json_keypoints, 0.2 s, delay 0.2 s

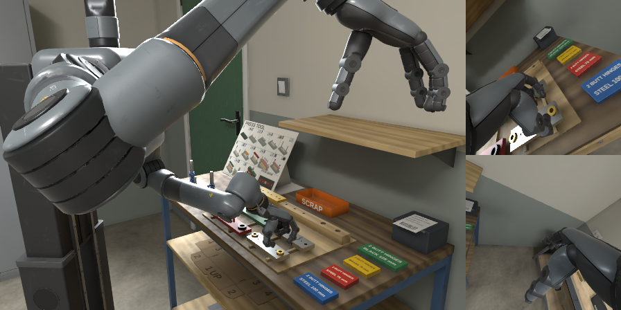R 544 -267 528, 0 0 -100, 100 0 0, 96, tips 17 -13 122, 29 106 123, 6 107 125, -18 107 121. L 430 168 66, 3 2 -100, -81 -59 -4, 21, tips 17 -21 112, 26 -74 116, 6 -43 81, -13 -39 69. Base. Camera 390 -765 590, -9 96 -27, 100 9 -3
{"right": {"points": [544.2, -267.1, 647.8, 486.2, -267.1, 527.8, 602.2, -267.1, 527.8], "thumb": [16.8, -12.7, 121.9], "index": [29.1, 106.0, 123.5], "middle": [5.6, 107.0, 124.6], "ring": [-18.0, 106.8, 121.1]}, "left": {"points": [426.1, 165.9, 185.9, 413.3, 156.2, 65.3, 446.3, 180.2, 66.7], "thumb": [16.8, -21.1, 112.3], "index": [26.2, -74.0, 115.9], "middle": [5.6, -42.9, 81.0], "ring": [-13.0, -39.2, 69.3]}, "base": [0.0, 0.0, 0.000]}

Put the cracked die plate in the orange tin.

{"right": {"points": [544.3, -266.9, 647.8, 486.3, -267.0, 527.8, 602.3, -267.0, 527.8]}, "left": {"points": [426.2, 165.9, 185.8, 383.0, 134.2, 63.8, 476.7, 202.2, 68.0], "thumb": [16.8, 10.9, 122.3], "index": [29.0, -106.4, 123.7], "middle": [5.6, -105.1, 124.3], "ring": [-17.0, -100.3, 121.7]}}
